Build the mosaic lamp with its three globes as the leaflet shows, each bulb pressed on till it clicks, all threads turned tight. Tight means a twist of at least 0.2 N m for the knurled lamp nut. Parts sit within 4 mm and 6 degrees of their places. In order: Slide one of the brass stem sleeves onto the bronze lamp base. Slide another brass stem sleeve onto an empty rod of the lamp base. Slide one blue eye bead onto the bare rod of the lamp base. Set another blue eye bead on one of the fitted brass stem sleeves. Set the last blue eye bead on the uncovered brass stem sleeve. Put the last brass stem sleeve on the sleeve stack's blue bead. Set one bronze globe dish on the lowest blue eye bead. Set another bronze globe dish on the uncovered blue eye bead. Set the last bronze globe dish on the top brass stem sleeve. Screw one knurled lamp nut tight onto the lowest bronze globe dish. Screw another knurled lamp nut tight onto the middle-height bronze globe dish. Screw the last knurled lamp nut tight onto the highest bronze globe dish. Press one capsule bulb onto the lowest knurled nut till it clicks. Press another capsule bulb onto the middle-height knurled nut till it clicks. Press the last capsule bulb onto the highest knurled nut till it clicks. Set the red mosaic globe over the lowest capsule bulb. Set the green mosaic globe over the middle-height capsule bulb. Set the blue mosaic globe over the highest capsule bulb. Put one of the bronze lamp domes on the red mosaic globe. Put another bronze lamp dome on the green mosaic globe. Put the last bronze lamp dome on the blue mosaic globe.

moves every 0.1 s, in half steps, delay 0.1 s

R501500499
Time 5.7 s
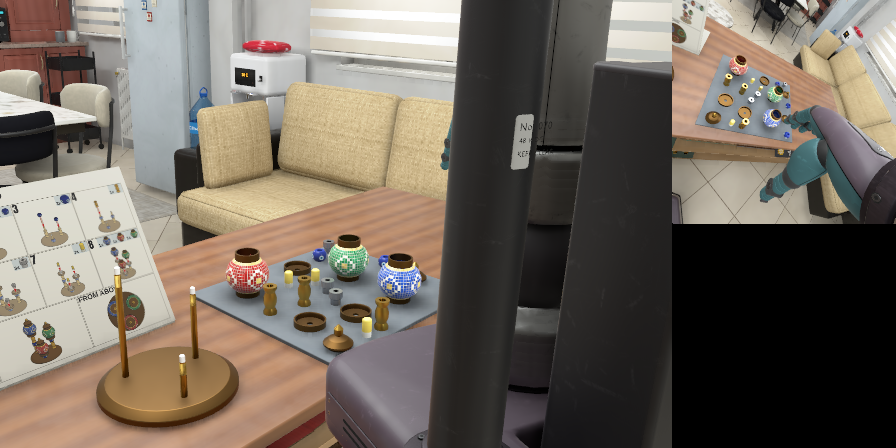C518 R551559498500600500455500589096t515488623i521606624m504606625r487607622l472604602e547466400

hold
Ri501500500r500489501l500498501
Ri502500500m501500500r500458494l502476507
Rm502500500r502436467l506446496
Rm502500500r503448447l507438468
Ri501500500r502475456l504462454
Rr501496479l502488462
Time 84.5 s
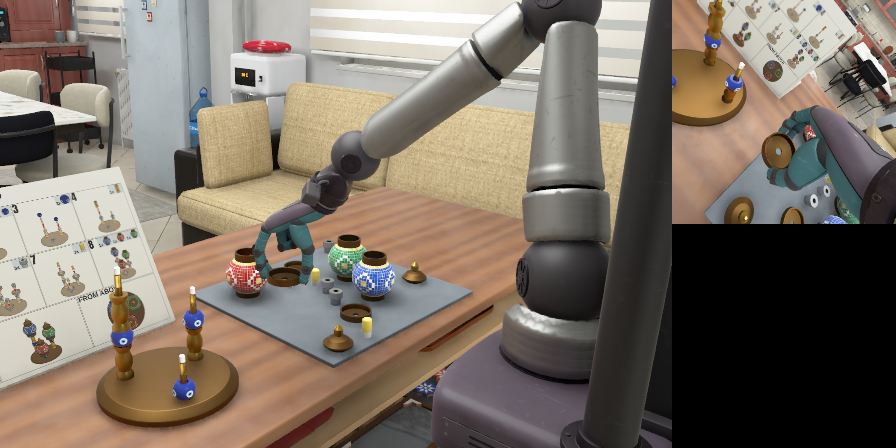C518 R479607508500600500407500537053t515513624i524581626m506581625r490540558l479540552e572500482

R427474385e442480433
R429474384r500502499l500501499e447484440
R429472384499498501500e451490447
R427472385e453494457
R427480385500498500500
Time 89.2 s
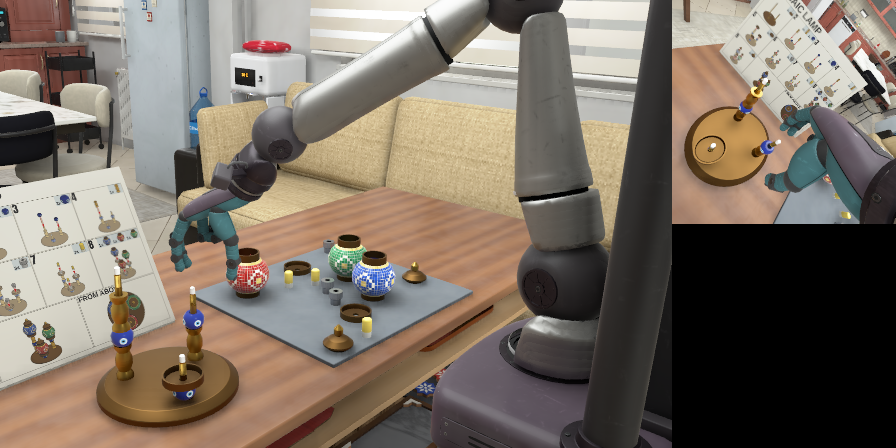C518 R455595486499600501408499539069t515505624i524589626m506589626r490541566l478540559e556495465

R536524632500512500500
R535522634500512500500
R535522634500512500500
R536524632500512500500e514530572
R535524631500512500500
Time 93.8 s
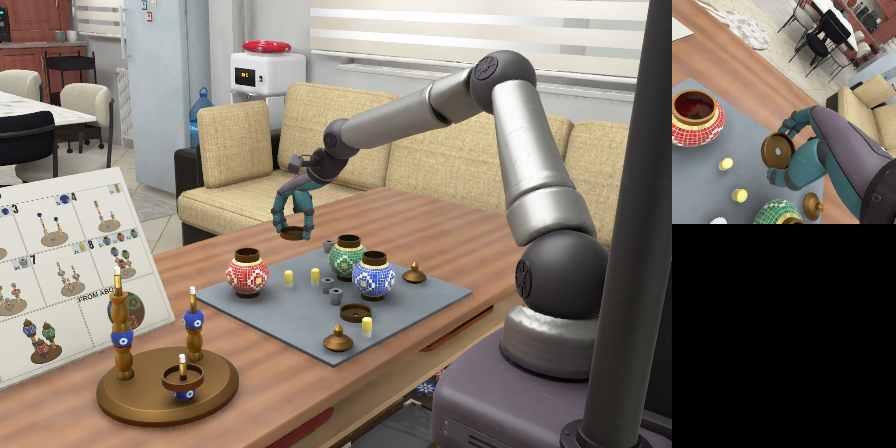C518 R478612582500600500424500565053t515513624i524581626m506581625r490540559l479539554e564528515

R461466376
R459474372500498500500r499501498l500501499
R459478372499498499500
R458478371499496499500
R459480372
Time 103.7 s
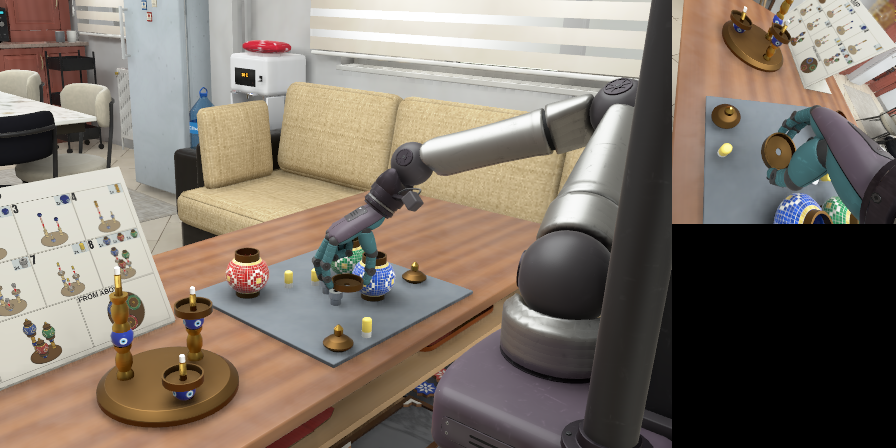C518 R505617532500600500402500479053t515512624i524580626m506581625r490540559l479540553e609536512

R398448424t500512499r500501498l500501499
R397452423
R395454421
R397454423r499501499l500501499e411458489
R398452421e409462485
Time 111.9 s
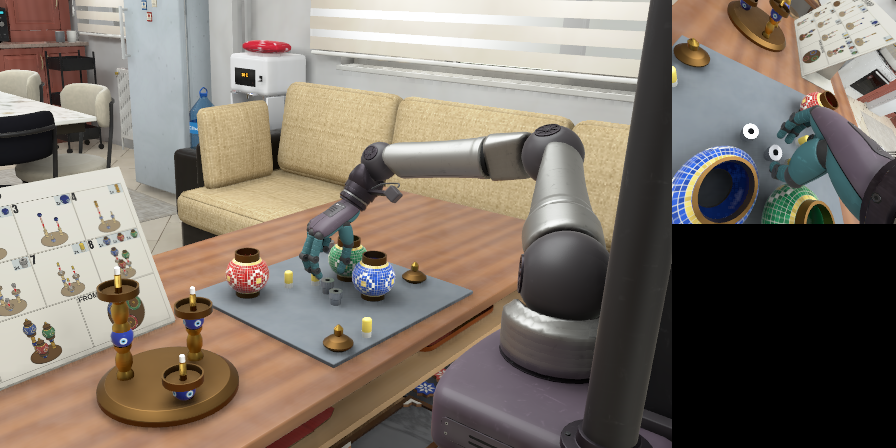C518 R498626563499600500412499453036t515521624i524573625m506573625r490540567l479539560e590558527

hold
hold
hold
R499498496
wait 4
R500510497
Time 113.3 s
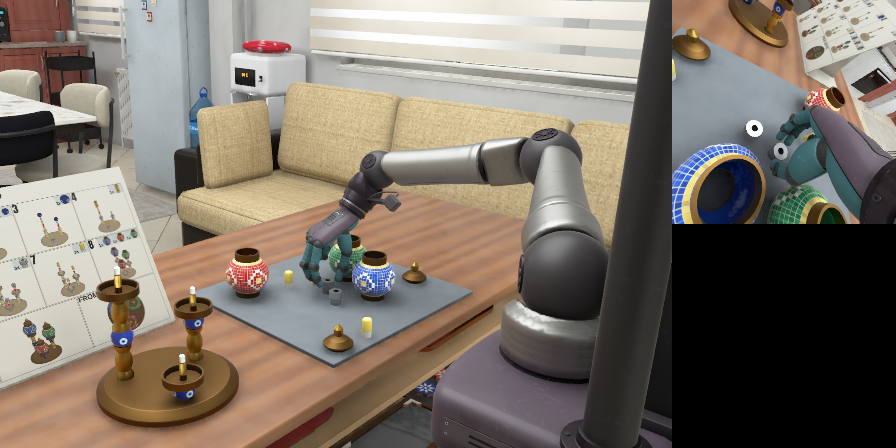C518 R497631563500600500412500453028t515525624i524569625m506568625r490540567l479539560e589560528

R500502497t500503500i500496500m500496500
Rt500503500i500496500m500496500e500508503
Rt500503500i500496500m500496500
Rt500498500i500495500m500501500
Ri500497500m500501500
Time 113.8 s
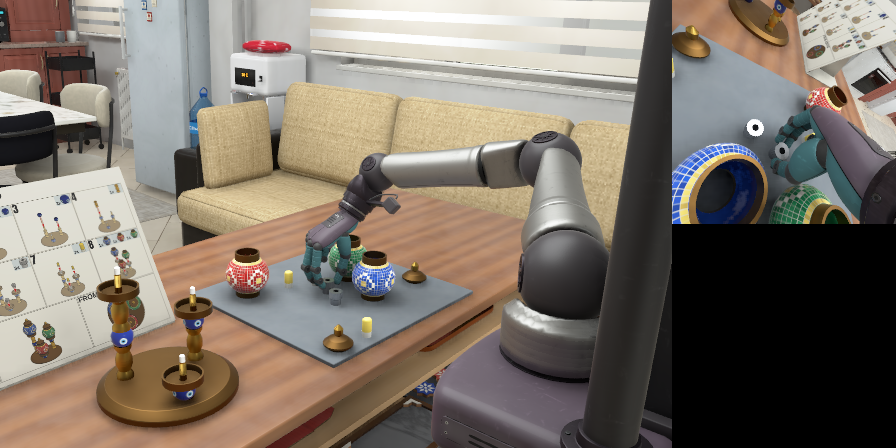C518 R497632563499600500412499453022t515527624i524563625m506564625r490540567l479539560e589561528

Rt500506499m500497499r500500499l500500499
Rt501513497i499496498m500494498r500500497l500500497
R501496499t500508499i499498499m500496499
R500486497t500508499i499497499m500496499r500500497
R497472492500498500500t500509498m500495498r500500497l501500498
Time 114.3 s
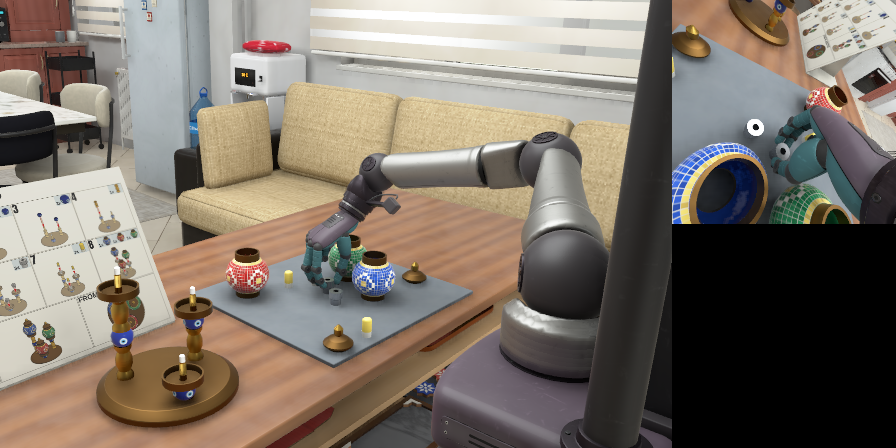C518 R497632563500600500412500453019t515528624i524561625m506563625r490540564l479539557e590562528

R484458465500494500500t501510498i499496499r500500497l501501498
R469450434500486500500t501511497i499494498m500493497r500500497l501501498
R457448406501478499500m500493498r500500497l500500498
R450452391500470500500l500500498e477468495
R447456382500462500500r500501497l500500498e467478499
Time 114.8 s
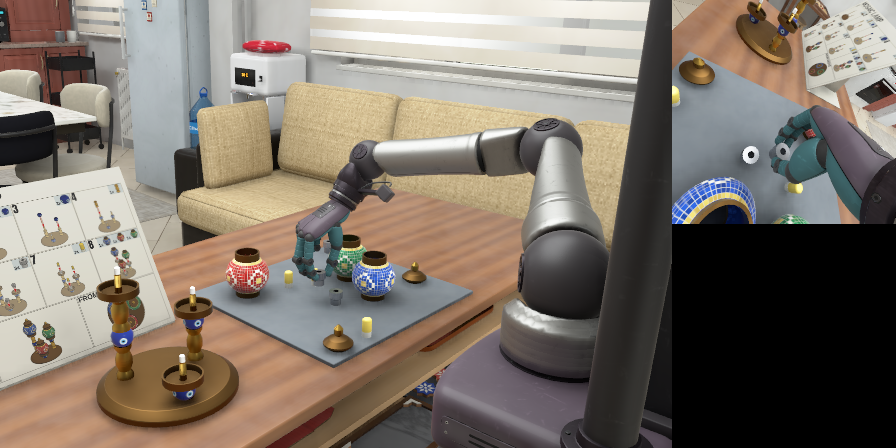C518 R492623552500600500416500445018t515528624i523561625m507563625r490540560l479540554e589556527

R445460381500458500500e458484501
R447460385500456500500l500501498e448486502
R448462389500454500500
R451464392500452500500r499501499
R453464396500452500500
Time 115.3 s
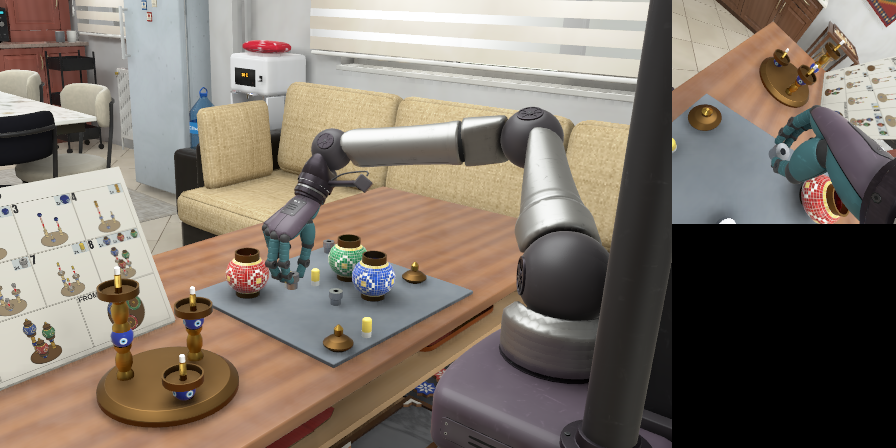C518 R481615529500600500437500423018t515528624i523561625m507563625r490541557l478541552e580551527

R454466400500454500500
R456468402499454499500i500496499r500501499l500501499
R456468402499454499500e424502496
R456466402500452500500
R456466402500452500500
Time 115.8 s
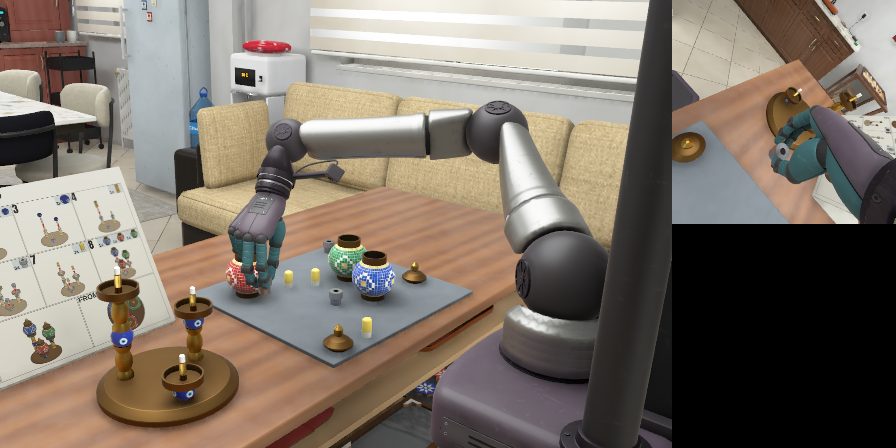C518 R471609508500600500466500406018t515528624i524561625m507563625r490542556l478542551e566549526

R456466402499452501500
R453466399500454500500
R453464396500454500500
R450462391500454500500
R448462386500454500500e393502455
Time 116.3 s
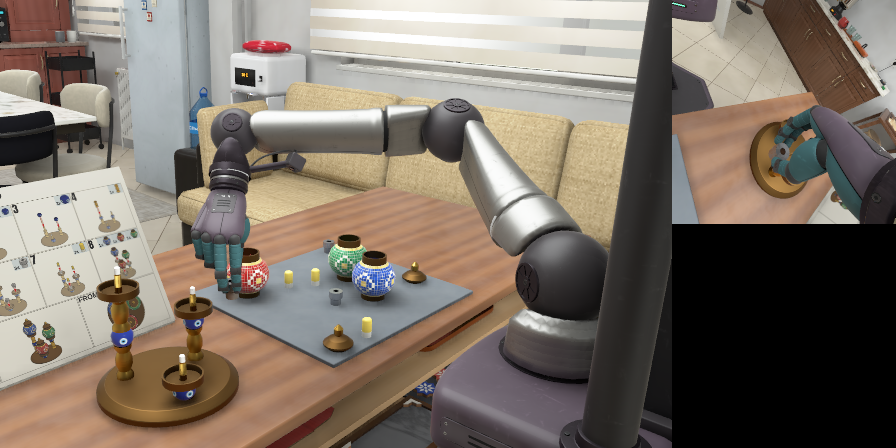C518 R461602487500600500499500400018t515528624i524561625m507563625r490542556l478542551e548548522

R447470382500456500500
R448486384500460500500
R456524402500468500500m499492497r500501500
R468558427500476500500
R482568458499486501500t502512497
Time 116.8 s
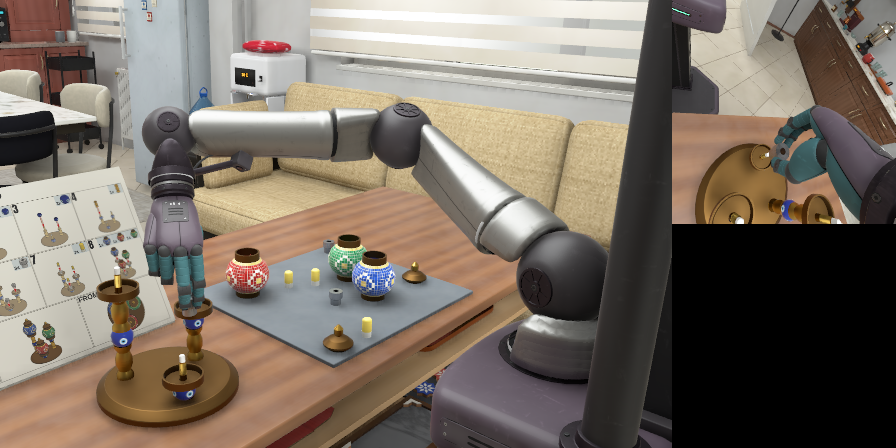C518 R451600465500600500528500404018t515528624i524561625m506563625r490543556l478542551e526549512

R494558480t501511498
R501534493t501512497
R504516499t501511497
R503504500500500500500
hold
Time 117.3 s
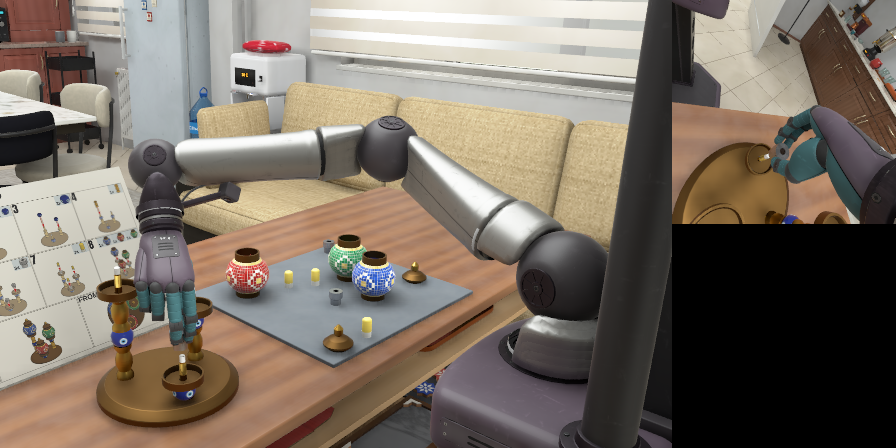C518 R449609461500600500532500405018t516528624i524561625m506562625r490543556l478542551e521554510

hold
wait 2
R504498501
R504498504
hold
hold
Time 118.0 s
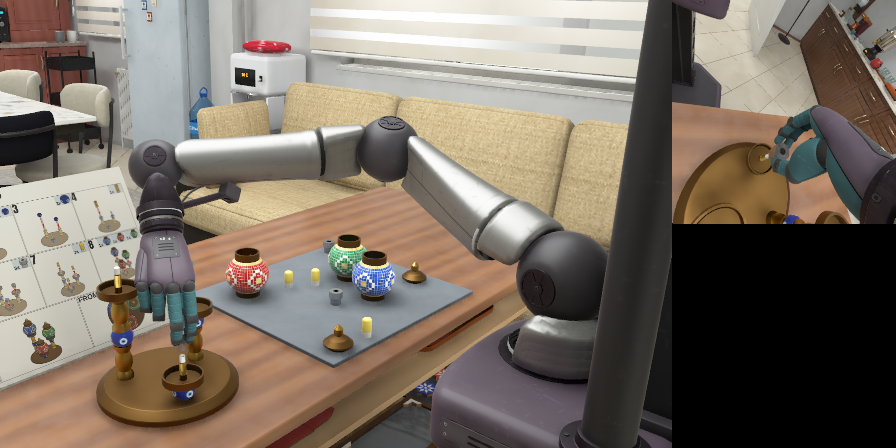C518 R449609461500600500532500405018t516528624i524561625m506562625r490543556l478542551e521554510

hold
Rt499511497
hold
hold
R504502499499500501500
R506506500499500504500
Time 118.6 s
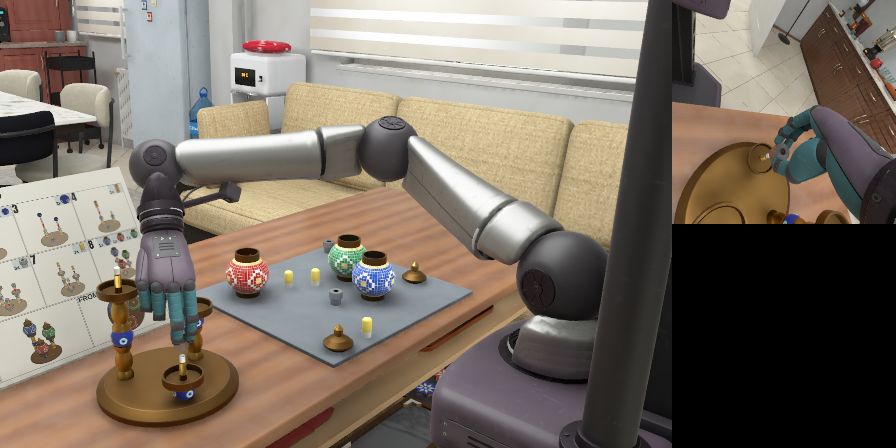C518 R449609461500600500532500405018t515528624i524560625m506562625r490543556l478542551e521554510

R506510500497500506500e510516513
R506514503496500507500
R504518501
R504524501
R503534500
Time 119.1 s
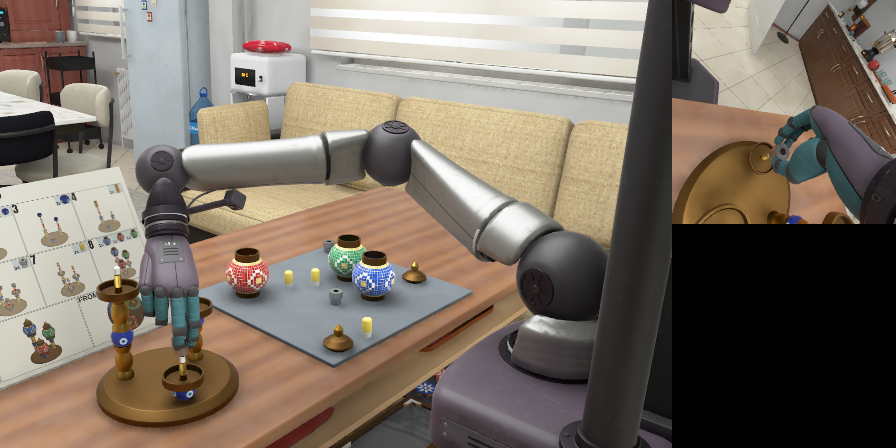C518 R450612461497600498532499405018t515528624i524560625m506562625r490543556l478542551e523556512

R503542500
R503542500
R503536500
R503522500
hold
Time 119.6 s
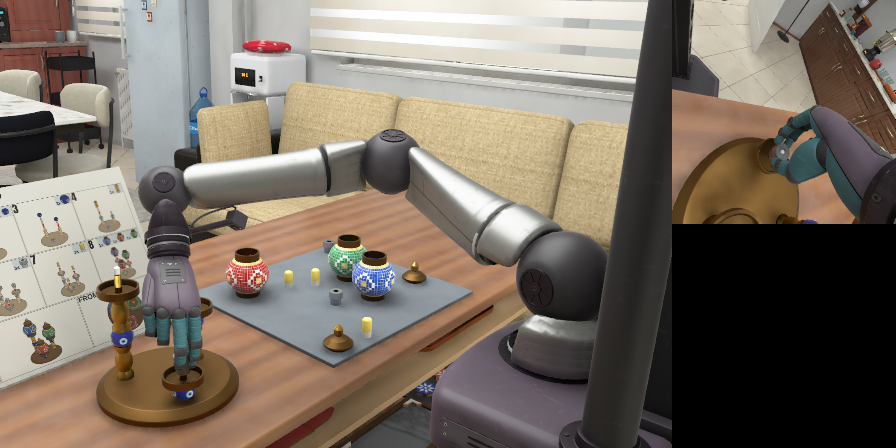C518 R450620461497600498532499405018t515528624i524560625m506562625r490543556l478542551e523560513

hold
Rt501512497i499497499m500492496
Rt502514496i499496499m500491496
Rt502516496
R503500500500512500500t502519494i499494498m499490495
R501500499500536500500m499489495
R503500497500570500500
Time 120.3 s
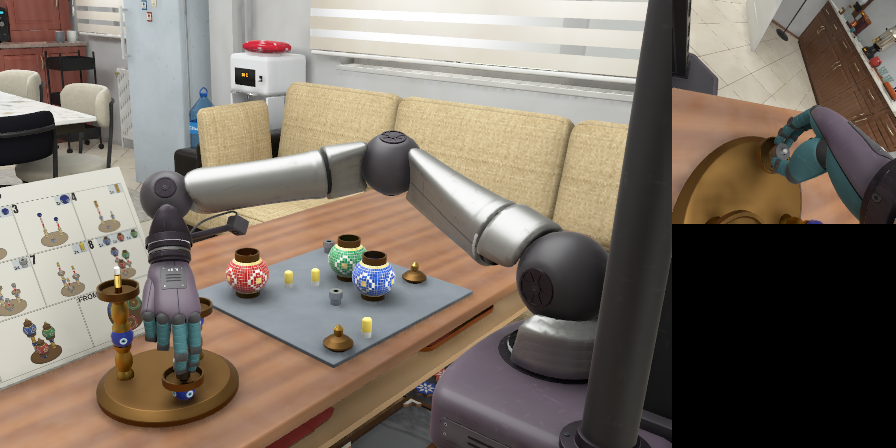C518 R450621461496600498531499405018t515528624i524560625m507562625r490543556l478542551e523560513

R503500497500602500500e584456537
R503500497499624501500
R501500499499634501500
R501500499499634501500
R500502497499628501500
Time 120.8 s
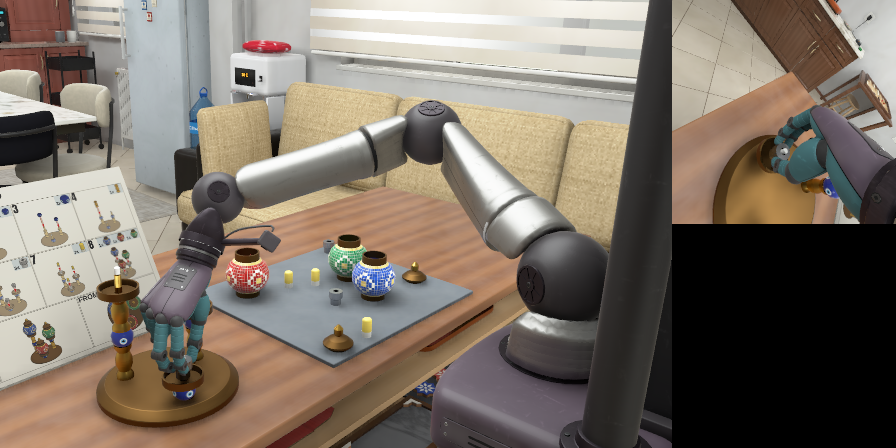C518 R449621461497600502455500411017t515529624i524560625m506562625r490543556l478542551e538549518

R503502497499618501500
R501502499500598503500
R503500500500578503500
R501500501500564503500
R503500503500558503500e469422345
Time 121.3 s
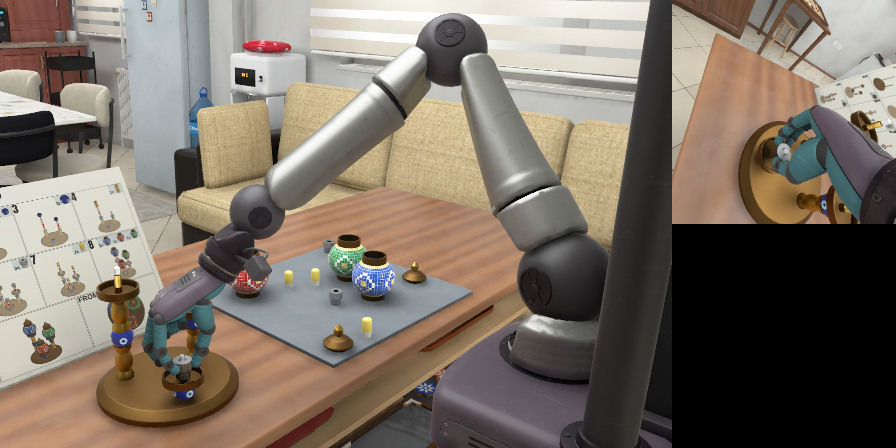C518 R449621461498600504407500464017t514529624i524559625m506562624r490543556l478542551e540515494

R504500501501556501500
R504500501501554501500
R503500500500552500500
R501500501500550500500
R501500501500550500500
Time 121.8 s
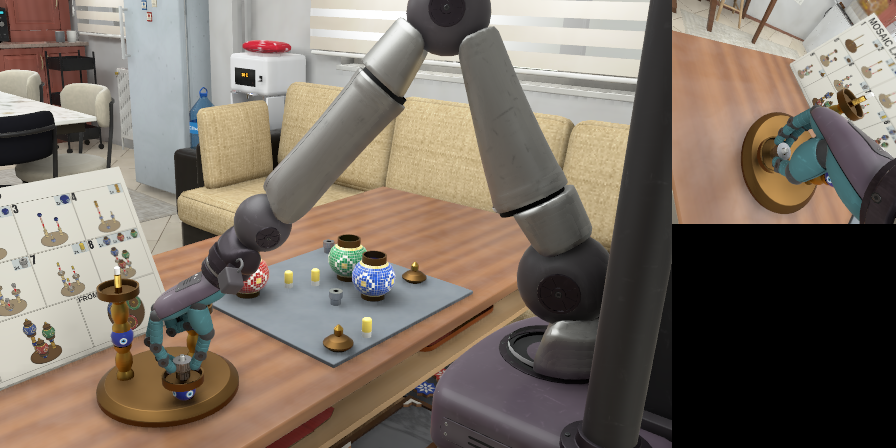C518 R449621461499600504400499502017t514529624i524560625m506563625r490543556l478542551e534502462

R503498503503550500500
R504500501503552500500e483510370
R503500503503564500500
R501500501503578500500
R501498501503594500500
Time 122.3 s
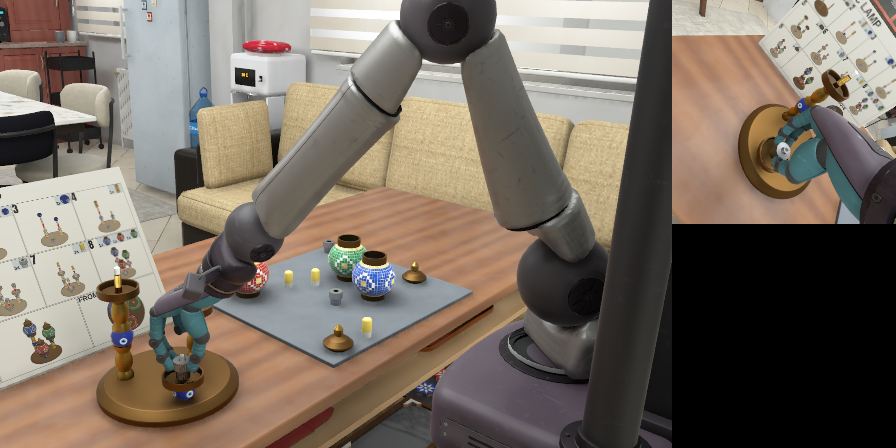C518 R449621461501600503408499540017t515530624i524561625m506563625r490543556l478542551e531503436

R503498503503610500500e475548390
R501498504503626500500
R503500503503636500500
R503500503501640499500
R504500501501640499500
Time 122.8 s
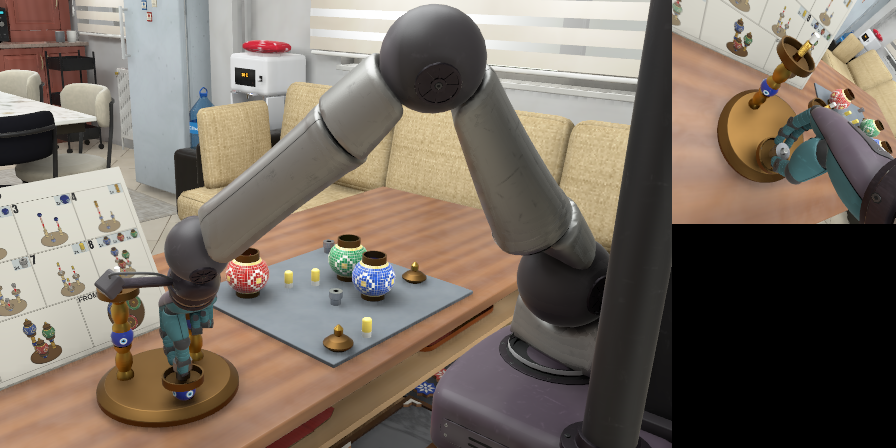C518 R448621462503600502468499595017t516529624i524560625m506562624r490543556l478542551e525512414

R504500501501636499500
R506500500500618497500
R506500500499594499500t501513497i499496499m500492497
R506500500499558499500t500504499i500499500m500498499
R504500499499522499500t500499500i500501500m500501500
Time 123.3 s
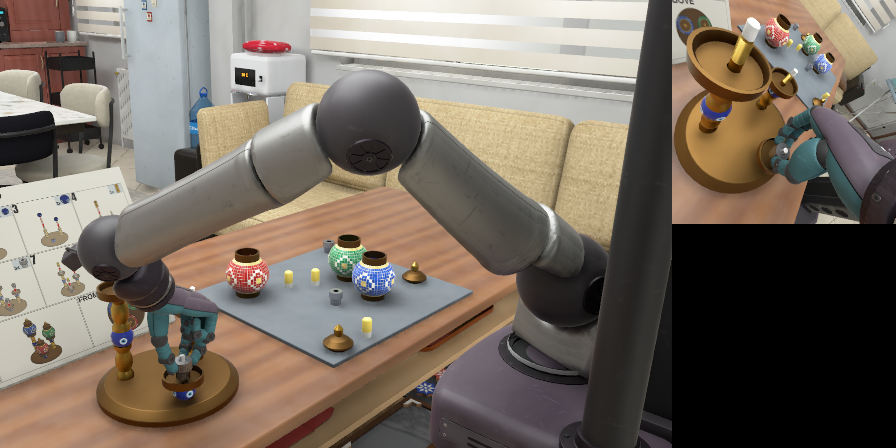C518 R449621462503600499550499587018t516528624i524560625m506562625r490543556l478542551e510527412

R504500499499484499500t500497500i500504500m500503500
R504500499500448500500t500495500i500507500m500505500
R504498499500412500500t499493500i500510500m500508500r500500503l500499501
R503496497501384501500t499494500i500507500r500499504l501498505
R503496497500368503500t499499500r500496505l501497505
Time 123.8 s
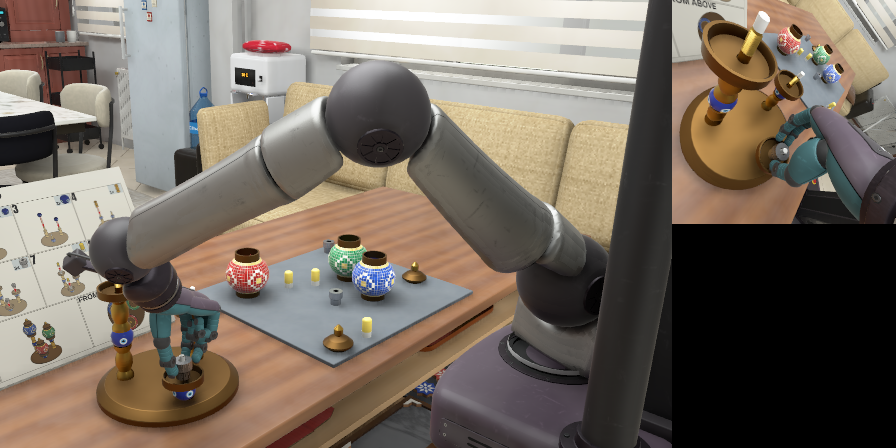C518 R449622462504600500526499597032t516522624i524569625m506569625r490543557l478542551e513525411

R503498497500362503500r500498506l501498506
R504498496499358501500r500500504l500500503
R504498496499362501500r500501503l500500503
R504498496499378501500r500500502
R504498496500398503500
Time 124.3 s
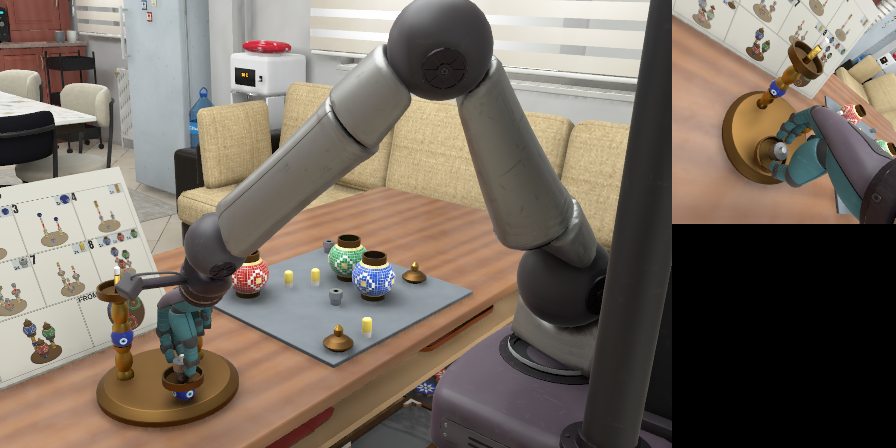C518 R449622462503600502435500576035t515522624i524571625m506572625r490541564l478539558e527509417

R503496497500410503500l500500501
R503496497499422501500r500500501
R503494500497434503500
R501494501497442503500
R500494500499448501500
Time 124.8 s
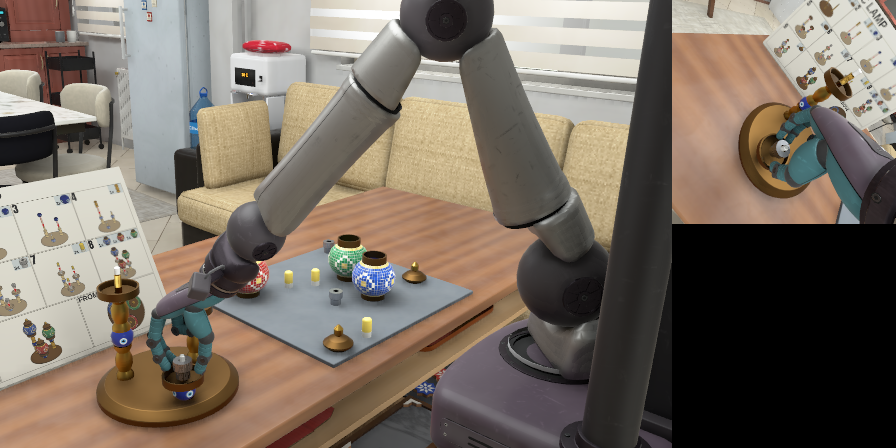C518 R449622461501600502404501527035t515522624i524571625m506572625r490541566l478539559e531502440

R500494500499448501500e522508638
R500494500499448501500
R501496501499444501500
R501496501497440503500
R500494503497440503500
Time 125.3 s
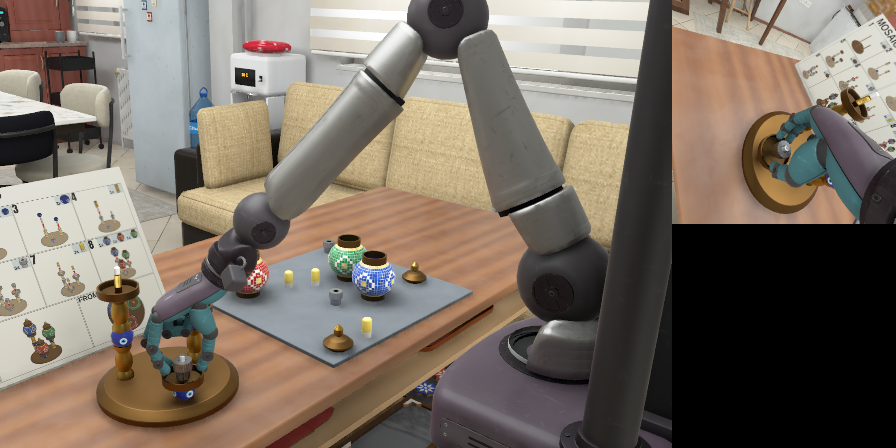C518 R449622461501600503401501489035t515522624i524571625m506572625r490541566l478539559e535504468

R499492501497438503500e535580659
R500492500497428500500
R500494500497406500500
R501494504497386500500
R502494507497372500500
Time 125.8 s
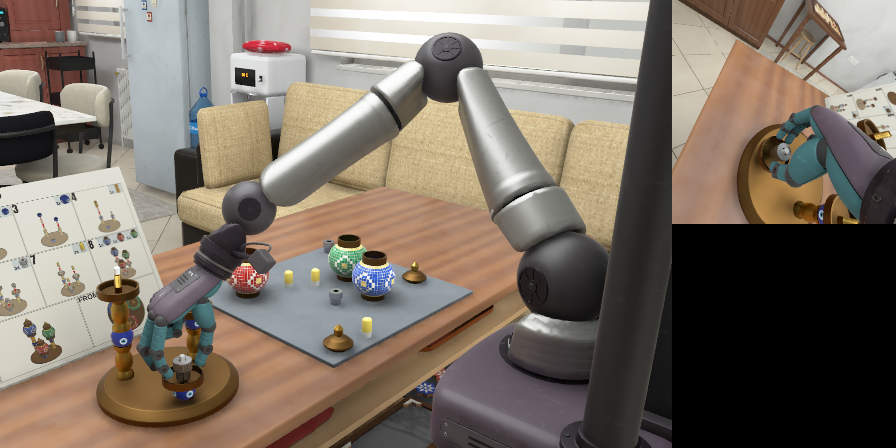C518 R449622461500600502420501440035t515522624i524571625m506572625r490541566l478539559e541522502

R503496506497366500500
R503498500496362499500
R504500499497366497500t500504500i500496500m500496500
R503502497499384496500
R503502497500412497500t500504500i500496500
